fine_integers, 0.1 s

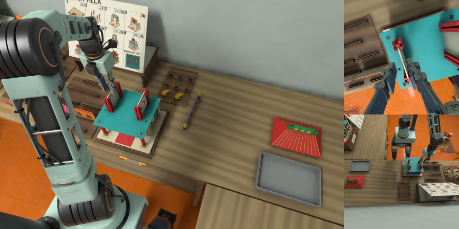R 449 194 1027, 0 1 -100, -5 -100 -1, 26. Base. Camera -15 -245 1745, 50 19 -85, 31 -95 -3
44931,19446,102671,-31316,717,30,2600,0,0,0

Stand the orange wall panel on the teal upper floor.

44014,21994,105370,-31193,3864,107,2600,-9,1,0
